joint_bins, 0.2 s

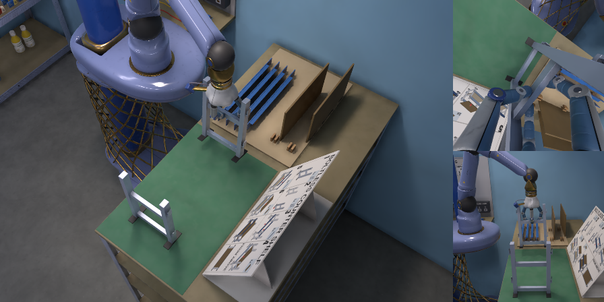R joints 38 14 25 111 -4 56 -101, 445 -101 194, 1 4 -100, 0 100 4, 34, tips 0 -2 141, 29 21 147, -31 20 145. Torso joints 579. Base. Camera 938 -775 1259, -32 45 -83, 81 59 1

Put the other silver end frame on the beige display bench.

139 140 124 125 124 121 115 33 128 129 130 129 125 127 129 126 129 129 128 128 128
